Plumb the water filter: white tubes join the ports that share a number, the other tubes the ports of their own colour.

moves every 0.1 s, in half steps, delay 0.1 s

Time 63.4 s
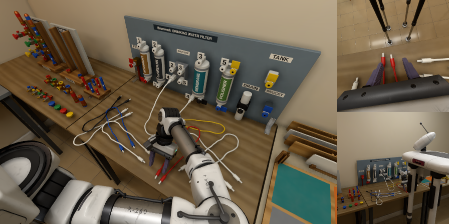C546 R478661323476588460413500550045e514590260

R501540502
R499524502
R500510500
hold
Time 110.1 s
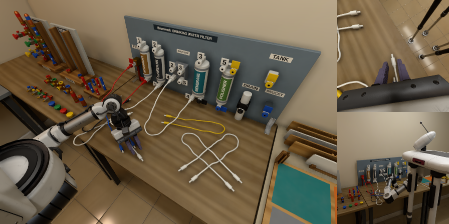C546 R456659341529589464422500437025e361631325

R500552500
R500540500
R500522500
hold
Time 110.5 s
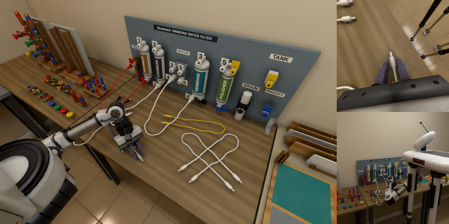C546 R456669341529589464422500437025e361635321

hold
hold
hold
R500500500500500500475
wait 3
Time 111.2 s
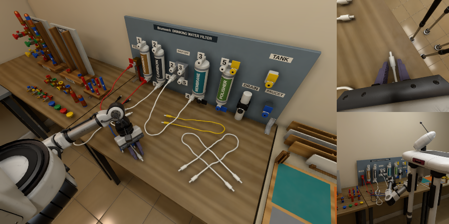C546 R456669341529589464422500437018e361635321

hold
hold
R500484500
R501454502499496498500
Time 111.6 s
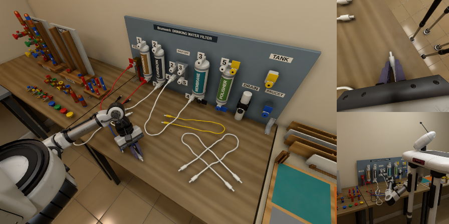C546 R456669341529589464422500437012e361635321

R497424513497482497500
R497404534495466495500e487468514
R493402558495452495500
R493412581497446497500
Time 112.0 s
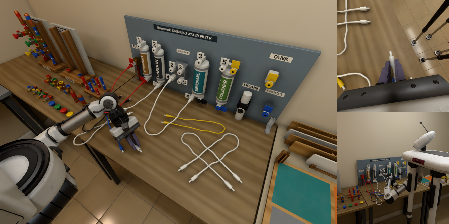C546 R455653346536587467433500426012e360632323

R492424598498444499500
R491432608499444498500
R488436613500444500500e497454528
R486440616502446501500e498448530
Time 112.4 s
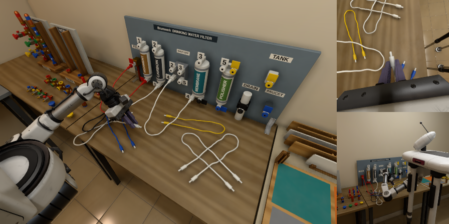C546 R453638365547586482466500406012e359624327

R486442616501448502500e503446534
R486444616501448502500e508448535
R484442616501448502500e512446536
R484444616501448504500e517442539
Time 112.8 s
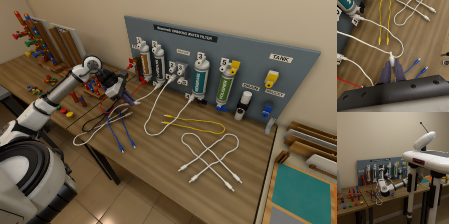C546 R450626389549587500502499400012e359614334

R484444616501448502500e518442536
R483444617501446502500
R480444615501446502500
R481444613501446502500
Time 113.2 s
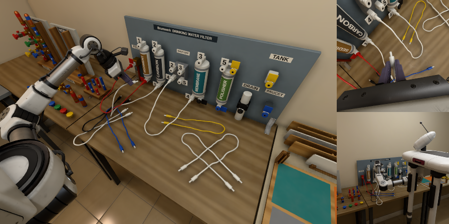C546 R447615412544588517537499407012e363602342

R482446615501444502500e540438539
R484446614501444502500
R488448613501448502500
R494454612501452502500e568440541
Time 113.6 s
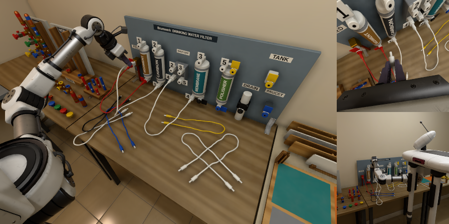C546 R443603435535588532569499428012e371590350

R502464597501462502500e568444537
R510478574501476502500
R510488545502488501500
R505500519
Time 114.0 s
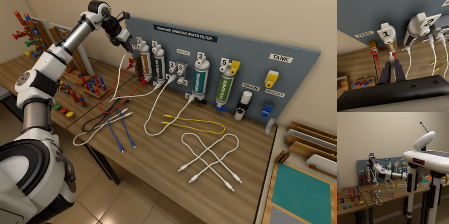C546 R444597452526589538583499445012e385579357

hold
hold
R500500500
hold
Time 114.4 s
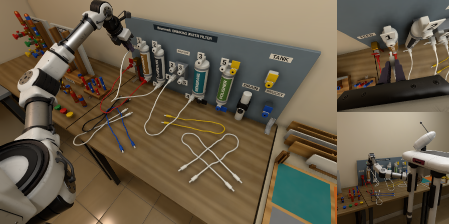C546 R444597453525588540584500446012e387579358

hold
hold
hold
hold
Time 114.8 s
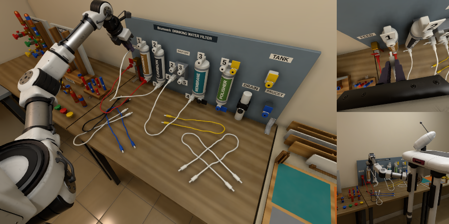C546 R444597454525588539584500446012e387579358

hold
hold
hold
hold
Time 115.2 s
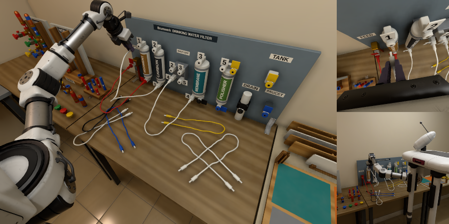C546 R444597454525588539584500446012e387579358

hold
hold
R509500504498500501500
R516502506
R517502510
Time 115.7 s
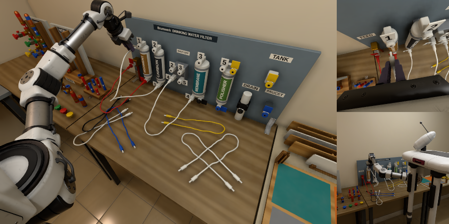C546 R445597454525589539584500446012e388578359

R510500514
R508498514
R507500510
R507502509
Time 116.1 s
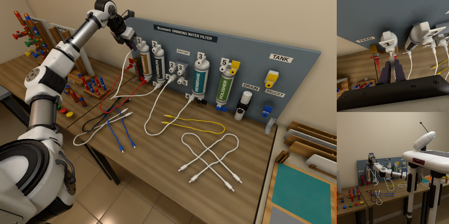C546 R447597456525589539584500446012e392578360

R507500509
hold
hold
hold
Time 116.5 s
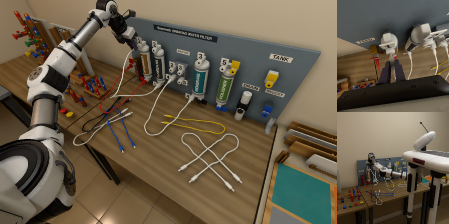C546 R448597457525589538584500446012e394577361

R508500512
R515500523
R520502528
R521502531
R518502526
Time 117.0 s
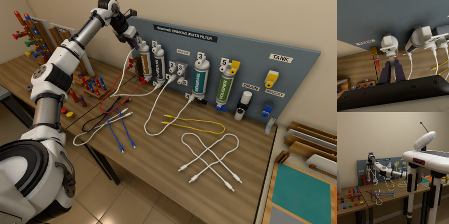C546 R449597459524590537584500446012e398576362

hold
R511502518
R507500509
R503500503
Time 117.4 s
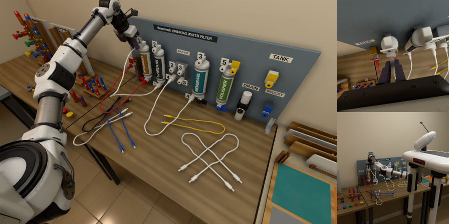C546 R449597459524591535584499446012e400576363

R500500500
hold
hold
hold
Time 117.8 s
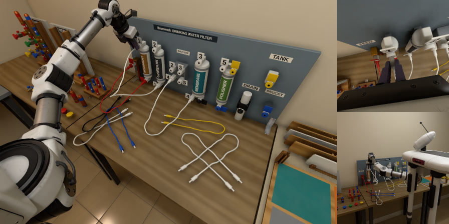C546 R449597459525589538584500446012e397577362

R502500499502500499510
R502500499502500499507
hold
hold
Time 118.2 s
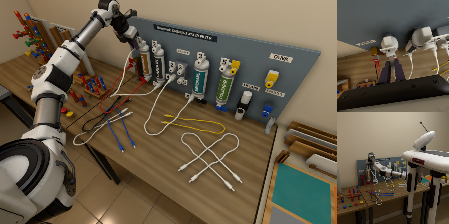C546 R449597459524589539584500446013e396577362

hold
R498500501
R500488492500496500500e493488496
R506466476500492500500e488476493
R528458453498484501500e487474491
